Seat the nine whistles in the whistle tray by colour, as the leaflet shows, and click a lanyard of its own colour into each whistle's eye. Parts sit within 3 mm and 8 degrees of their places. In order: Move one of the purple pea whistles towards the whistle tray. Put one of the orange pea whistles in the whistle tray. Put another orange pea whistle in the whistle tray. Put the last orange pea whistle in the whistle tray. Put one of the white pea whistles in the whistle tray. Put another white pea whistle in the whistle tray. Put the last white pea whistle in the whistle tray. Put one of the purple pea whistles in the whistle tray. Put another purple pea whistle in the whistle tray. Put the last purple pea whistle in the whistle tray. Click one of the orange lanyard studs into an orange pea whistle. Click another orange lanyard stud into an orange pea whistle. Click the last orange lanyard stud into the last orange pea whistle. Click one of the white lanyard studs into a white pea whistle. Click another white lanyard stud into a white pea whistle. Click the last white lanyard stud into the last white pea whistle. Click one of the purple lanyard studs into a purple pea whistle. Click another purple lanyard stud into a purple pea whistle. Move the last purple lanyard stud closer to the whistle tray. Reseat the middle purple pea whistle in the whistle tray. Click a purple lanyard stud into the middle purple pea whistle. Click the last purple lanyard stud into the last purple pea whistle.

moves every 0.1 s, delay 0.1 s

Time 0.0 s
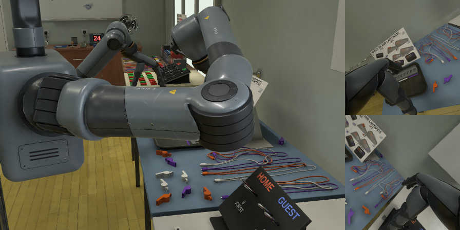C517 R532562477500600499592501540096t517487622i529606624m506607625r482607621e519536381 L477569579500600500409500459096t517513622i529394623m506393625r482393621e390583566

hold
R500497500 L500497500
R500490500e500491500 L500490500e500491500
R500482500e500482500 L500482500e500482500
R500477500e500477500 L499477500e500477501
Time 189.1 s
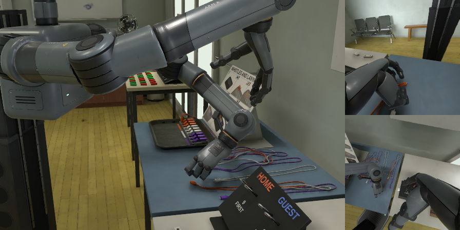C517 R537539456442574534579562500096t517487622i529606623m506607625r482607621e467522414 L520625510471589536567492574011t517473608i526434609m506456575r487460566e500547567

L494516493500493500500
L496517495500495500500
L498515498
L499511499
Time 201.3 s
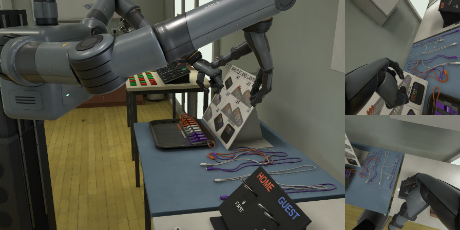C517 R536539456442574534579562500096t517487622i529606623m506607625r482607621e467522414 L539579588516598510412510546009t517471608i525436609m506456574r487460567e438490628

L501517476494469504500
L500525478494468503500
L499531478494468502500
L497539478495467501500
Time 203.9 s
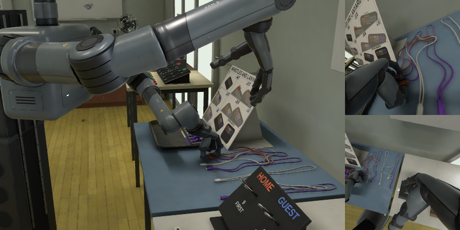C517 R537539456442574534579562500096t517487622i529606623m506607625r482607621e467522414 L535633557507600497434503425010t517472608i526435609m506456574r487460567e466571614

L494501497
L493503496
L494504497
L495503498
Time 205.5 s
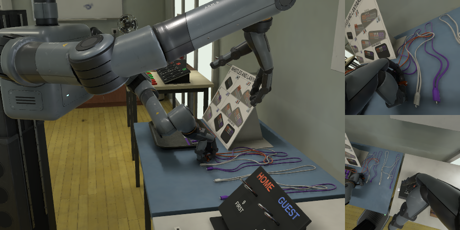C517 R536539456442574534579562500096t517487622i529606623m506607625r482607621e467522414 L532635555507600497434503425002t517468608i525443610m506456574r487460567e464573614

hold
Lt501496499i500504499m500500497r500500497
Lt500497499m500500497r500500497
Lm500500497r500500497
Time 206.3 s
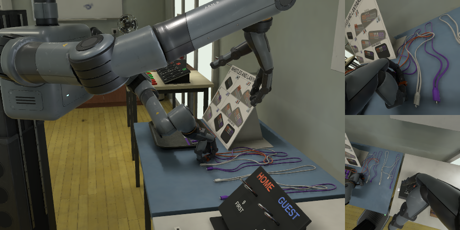C517 R537539456442574534579562500096t517487622i529606623m506607625r482607621e467522414 L532634555507600497434503425001t517467607i525445609m506456568r487459560e464573614

L500484501e504492504
L500486501m500500499r500499499
L500491500
hold
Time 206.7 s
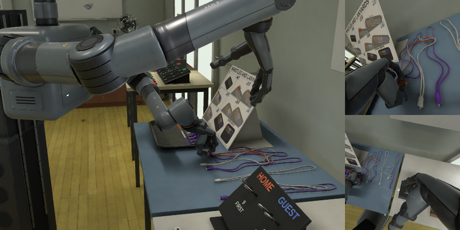C517 R537539456442574534579562500096t517487622i529606623m506607625r482607621e467522414 L532628555507600497434503425001t517467607i525445609m506456566r487458559e465570615

L500499500
hold
hold
hold
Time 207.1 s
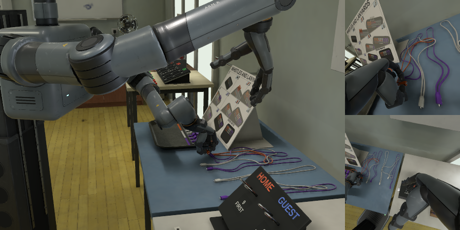C517 R537539456442574534579562500096t517487622i529606623m506607625r482607621e467522414 L532627555507600497434503425001t517467607i525445609m506456565r487458558e465570615

hold
hold
hold
hold
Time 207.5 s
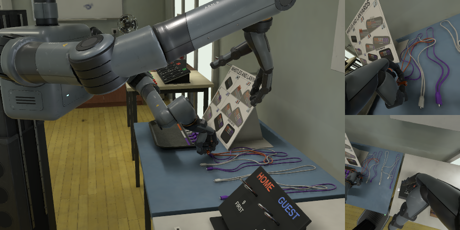C517 R537539456442574534579562500096t517487622i529606623m506607625r482607621e467522414 L532627555507600497434503425001t517467607i525445609m506456565r487458558e465570615

hold
hold
hold
hold
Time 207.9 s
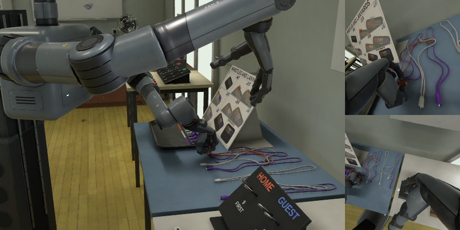C517 R537539456442574534579562500096t517487622i529606623m506607625r482607621e467522414 L532627555507600497434503425001t517467607i525445609m506456565r487458558e465570615

L496500501500504500500
L492500503500510500500
L487500505499518500500
L483500505499526500500
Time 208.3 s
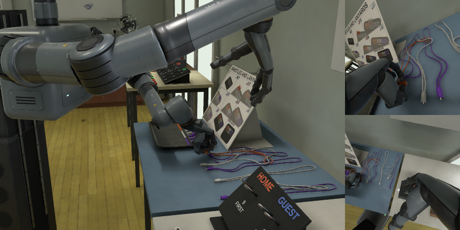C517 R537539456442574534579562500096t517487622i529606623m506607625r482607621e467522414 L529627556507600497426503433001t517467607i525445609m506456565r487458558e464568618

L481502506499531500500e481466530
L481504506499533500500e481461528
L484510504499530500500e483469521
L489515503499525500500
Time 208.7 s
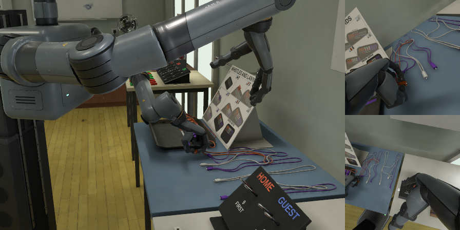C517 R536539456442574534579562500096t517487622i529606623m506607625r482607621e467522414 L522629558504600494404503473001t517467607i525445609m506456565r487458558e456555630

L494514502499514500500
L498510501
L500505500
hold
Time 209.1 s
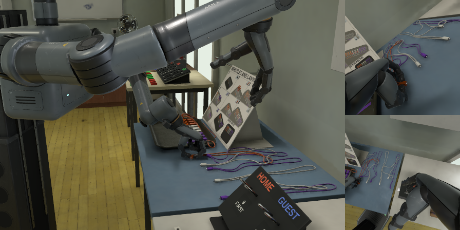C517 R537539456442574534579562500096t517487622i529606623m506607625r482607621e467522414 L519634559503600493400502490001t517467607i525445609m506456565r487458558e452551633

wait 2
Lt501498499i500502499
Lt500499500i500501500
Lt500501500i500499500
Lt500502500i500498500
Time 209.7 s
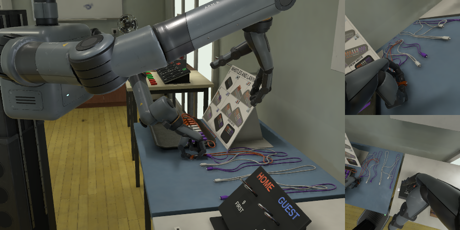C517 R537539456442574534579562500096t517487622i529606623m506607625r482607621e467522414 L519634559503600492401502490001t517468607i525445609m506456565r487458558e452551633

Lt500503500i500497500
L500499500t500503500i500497500
L500495500t500505500i501492500m500500504r500501503
L501489500499501501500t500503500m500500506r500501505
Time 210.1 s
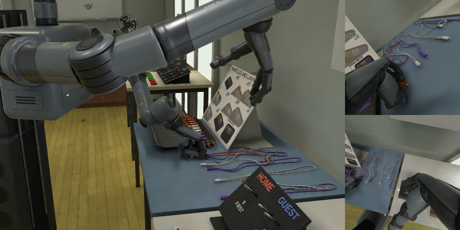C517 R537539456442574534579562500096t517487622i529606623m506607625r482607621e467522414 L519634559503600492401502490005t517470607i525442609m506456565r487458558e452551633

L501481500494504503500t500501500m500501507r500501505
L500476500489507505500m500500505r500501505
L497477502484510507500m500500504r500501504
L494482502481513508500
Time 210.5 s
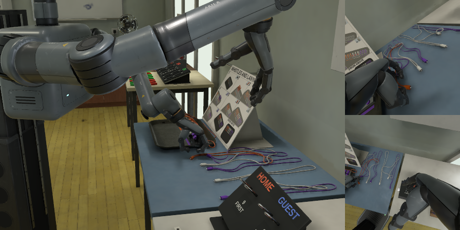C517 R537539456442574534579562500096t517487622i529606623m506607625r482607621e467522414 L519627558498599484400498496011t517473607i526435609m506457572r487459564e451542636

L491494503481514506500
L490506503484513502500
L493510503490509501500
L496508502494505501500
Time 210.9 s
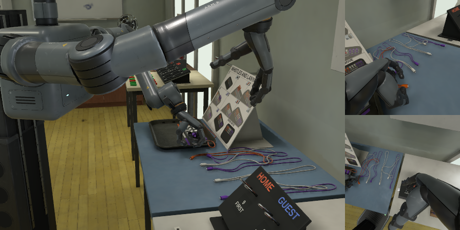C517 R536539456442574534579562500096t517487622i529606623m506607625r482607621e467522414 L516623559485591461402492517011t517473607i526435609m506456575r487460566e448530638

hold
hold
hold
hold
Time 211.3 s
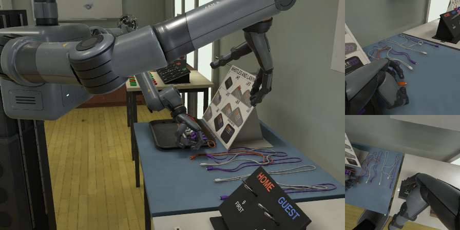C517 R536539456442574534579562500096t517487622i529606623m506607625r482607621e467522414 L514625559483589457403492522011t517473607i526435609m506456575r487460566e447531638

hold
L502503500500502500500
L505506499500504500500
L510512498500507501500
L512516497500510501500
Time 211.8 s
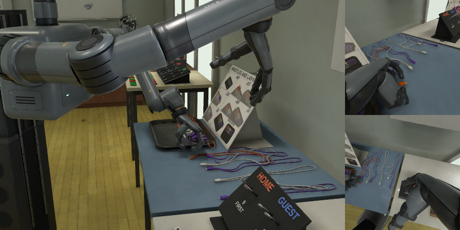C517 R536539456442574534579562500096t517487622i529606623m506607625r482607621e467522414 L515627559481589458404492525011t517473607i526435609m506456575r487460566e449531638

L510516498500508500500
L504514500
L500511500
L499506501501500499500
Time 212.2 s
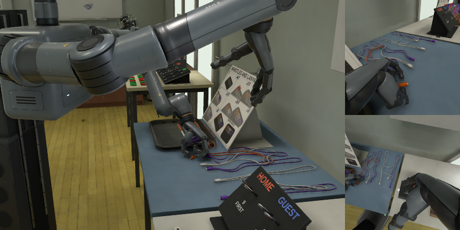C517 R537539456442574534579562500096t517487622i529606623m506607625r482607621e467522414 L519633558476588460407491535011t517473607i526435609m506456575r487460566e457533634

L499504501r500500501
hold
hold
hold
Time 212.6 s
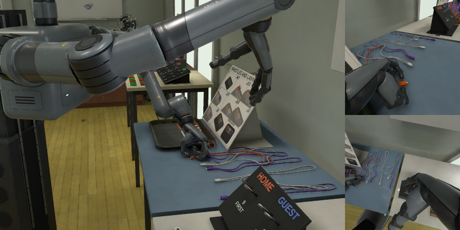C517 R536539456442574534579561500096t517487622i529606623m506607625r482607621e467522414 L519635558478589461407492535011t517473607i526435609m506456575r487460566e457535635

L499502501t501499500i500502500
L499501501t500495500i499505500
hold
Lt500496500i500505500
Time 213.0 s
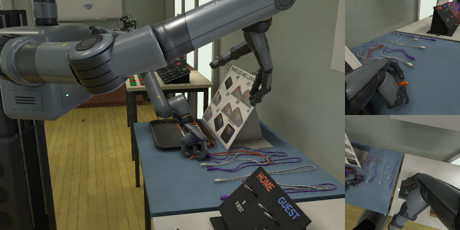C517 R536539456442574534579562500096t517487622i529606623m506607625r482607621e467522414 L519634558478589461407492535007t517470607i525438609m506456575r487460567e457535635

Li499505500
Li499505500
Lt500498500i499505500
Lt500497500i499505500
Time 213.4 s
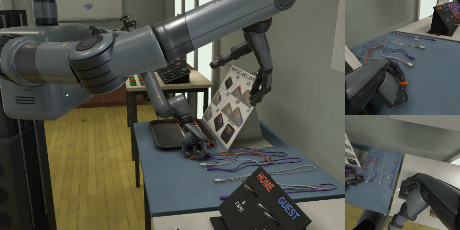C517 R536539456442574534579562500096t517487622i529606623m506607625r482607621e467522414 L519634558478589461407492535001t517468607i525444609m506456575r487460567e457535635

Lt500499500i500502499
L500501500t501496498i500504497m500500498r500499498
L500498500t501495498i500505497m500500497r500500497
L499493501
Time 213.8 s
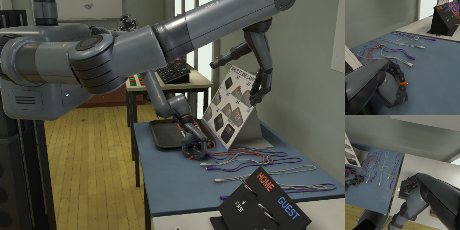C517 R536539456442574534579562500096t517487622i529606623m506607625r482607621e467522414 L519634558477589461407492535000t517467608i525445609m506456574r487460566e457535635

L500482501t501496499i500504498m500500497r500500497
L501472501t501497499i500503498m500500497r500500497
L504462504501501499500m500500497
L508453507503502498500r500499498
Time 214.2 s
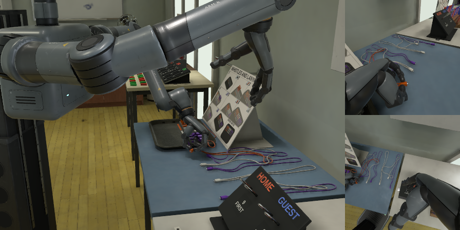C517 R537539456442574534579562500096t517487622i529606623m506607625r482607621e467522414 L520625559477589461407492535000t517467608i525445609m506456570r487460562e456528635

L512447511506503496500
L514445513508504494500
L515444513508506492500i500504498m500500499
L517443514508507490500t501496498
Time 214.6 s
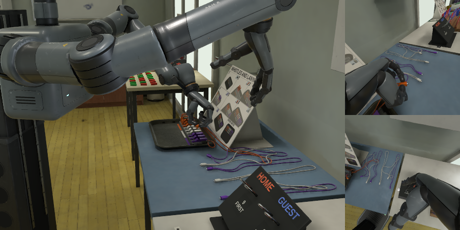C517 R537539456442574534579562500096t517487622i529606623m506607625r482607621e467522414 L526602564483594470408496539000t517467608i525445609m506456569r487459561e451511635

L518443516508507488500i500505498m500500498r500499499
L518443517507507487500m500499498r500499498
L517445520507506487500
L516448524507506486500m500499499
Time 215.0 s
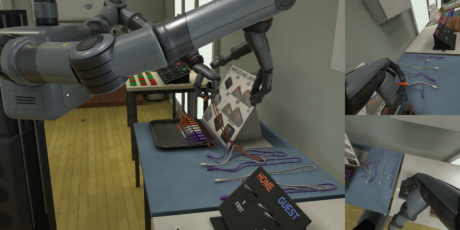C517 R537539456442574534579562500096t517487622i529606623m506607625r482607621e467522414 L534577572499598481413508548000t517467608i525446610m506456566r487458559e440504635

L511466536507506485500t501496499i500503498m500500499
L506490550508506485500t501497499m500501501r500500501e472500501
L503507557510505485500r500501501
L504514559512504485500m500501502r500501502
